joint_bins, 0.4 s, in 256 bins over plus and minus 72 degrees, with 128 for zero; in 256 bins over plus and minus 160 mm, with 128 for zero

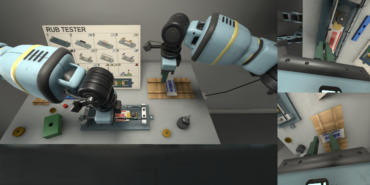R joints 106 27 -83 92 83 -94 -19, 521 -111 123, 0 0 -100, 99 -11 0, 33. L joints 117 31 -107 129 -97 77 8, 343 103 79, 0 1 -100, 100 -1 0, 7. Torso joints 435. Base. Head 0 56. Camera 169 -1 514, 56 0 -83, 0 -100 0

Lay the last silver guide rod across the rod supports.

128 128 128 128 128 128 128 76 127 128 128 128 127 127 129 0 128 128 128 128 128 128
